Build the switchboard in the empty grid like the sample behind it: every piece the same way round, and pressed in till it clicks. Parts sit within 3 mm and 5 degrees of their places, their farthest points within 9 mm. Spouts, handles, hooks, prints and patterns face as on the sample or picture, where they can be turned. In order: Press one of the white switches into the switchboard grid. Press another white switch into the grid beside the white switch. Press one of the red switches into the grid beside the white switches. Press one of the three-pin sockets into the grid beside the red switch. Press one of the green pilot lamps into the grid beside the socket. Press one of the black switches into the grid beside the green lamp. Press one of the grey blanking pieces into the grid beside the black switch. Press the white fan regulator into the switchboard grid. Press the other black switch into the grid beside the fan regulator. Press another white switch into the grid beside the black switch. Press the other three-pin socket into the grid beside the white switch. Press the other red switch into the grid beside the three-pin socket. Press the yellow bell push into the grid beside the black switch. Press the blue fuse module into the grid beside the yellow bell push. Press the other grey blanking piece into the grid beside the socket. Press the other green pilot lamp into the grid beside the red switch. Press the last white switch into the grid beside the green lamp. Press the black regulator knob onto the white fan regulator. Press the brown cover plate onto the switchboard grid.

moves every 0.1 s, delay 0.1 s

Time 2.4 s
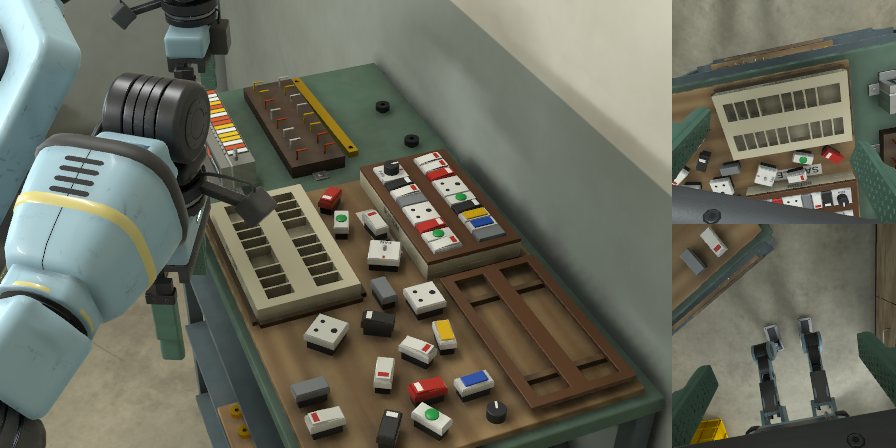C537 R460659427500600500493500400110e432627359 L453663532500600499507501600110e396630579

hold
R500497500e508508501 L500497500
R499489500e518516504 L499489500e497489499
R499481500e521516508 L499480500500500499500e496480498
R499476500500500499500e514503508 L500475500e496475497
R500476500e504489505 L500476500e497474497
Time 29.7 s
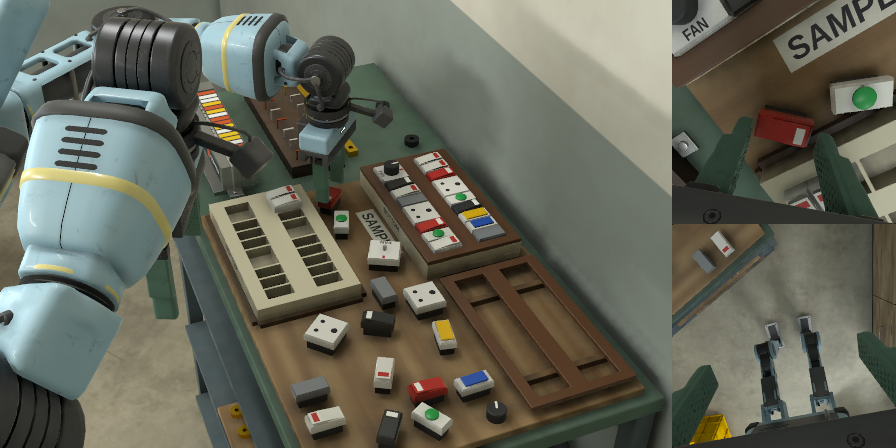C537 R460646427500600500493500400110e438626362 L494722565500600501460501408049e419665583

L500508500
L500504500
hold
hold
L500500500500500500460
L500500500500500500460
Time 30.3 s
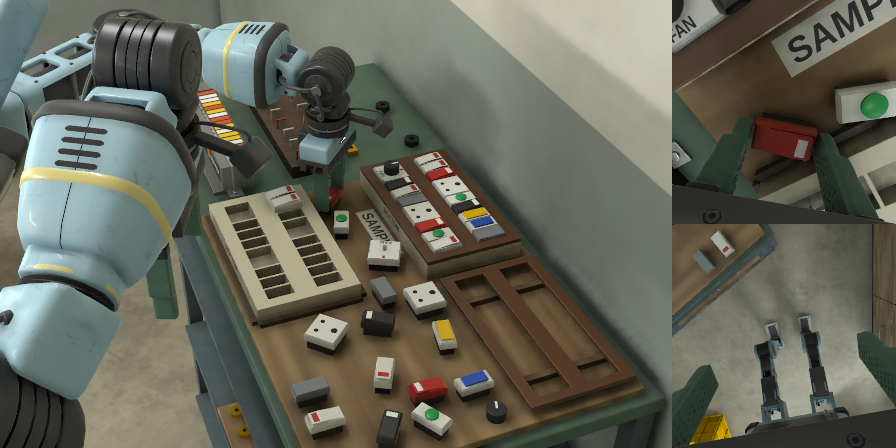C537 R460646427500600500493500400110e438626362 L494725565500600500460500408049e419666583

L500500500500500500460
L500500500500500500490
L500500500500500500490
L500500500500500500490
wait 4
L500495500
L500487500500499500500
L499476499500496500500
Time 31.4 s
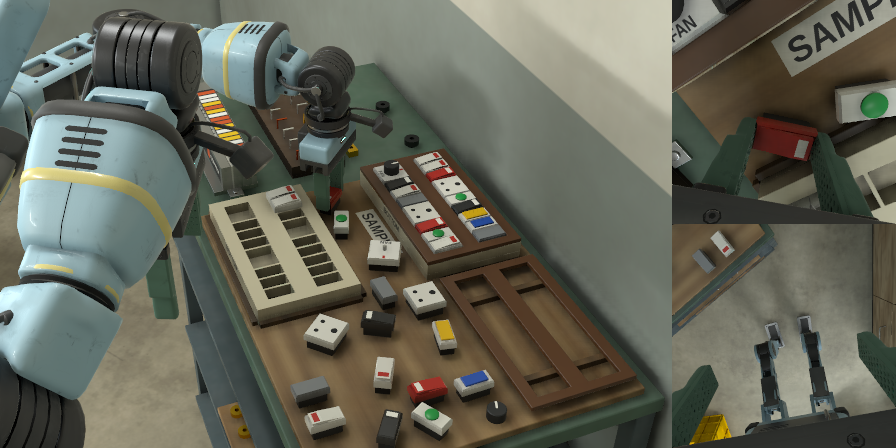C537 R460646427500600500493500400110e438626362 L494725565500600500460500408044e419666583

L498470498500492501500
L496474497500483501500
L495485495500475500500
L493494495500471500500e497496502
L493499494500469501500e496496502
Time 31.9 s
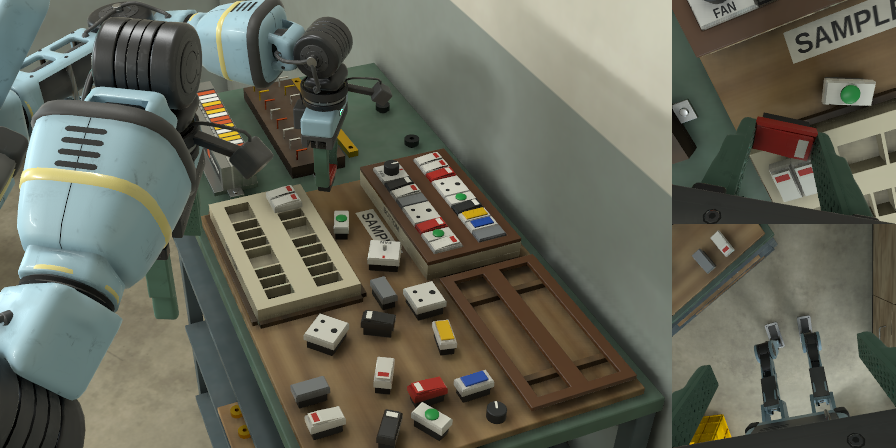C537 R460646427500600500493500400110e438626362 L493713564500600500483500401044e418663584

L493500494500469500500
L493501494500469500500
L493500494500468500500
L493500494500468501500
L493500494500469500500
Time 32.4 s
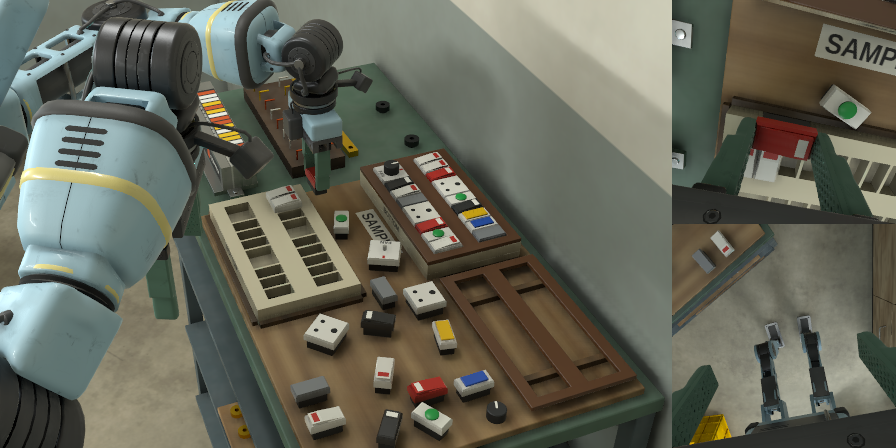C537 R460646427500600500493500400110e438626362 L489712560500600500540500408044e416663585

L493500494500469500500
L493500494500468500500
L493500493499468501500
L493500493499468501500
L493500494500468500500e496497502
